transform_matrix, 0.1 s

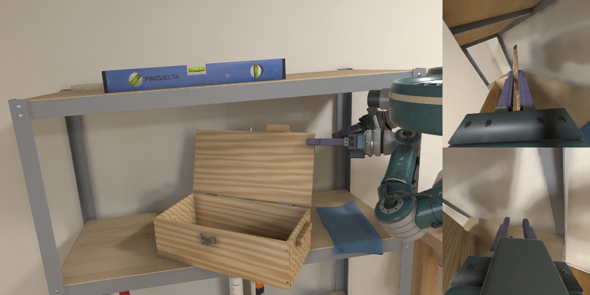R 505 -251 235, 91 -6 -40, -29 -79 -54, 29. L 475 65 291, 99 17 -3, 15 -95 -26, 9. Camera 121 933 510, 59 -77 -23, -80 -60 -7
right matrix: 0.286 -0.288 0.914 0.505 -0.608 -0.792 -0.059 -0.251 0.741 -0.539 -0.401 0.235; gripper: 0.029
left matrix: 0.074 0.154 0.985 0.475 -0.251 -0.953 0.168 0.065 0.965 -0.259 -0.032 0.291; gripper: 0.009

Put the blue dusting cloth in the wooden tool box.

right matrix: 0.286 -0.287 0.914 0.505 -0.608 -0.792 -0.058 -0.251 0.741 -0.539 -0.401 0.235
left matrix: 0.080 0.180 0.980 0.456 -0.248 -0.949 0.194 0.046 0.965 -0.259 -0.032 0.290; gripper: 0.000
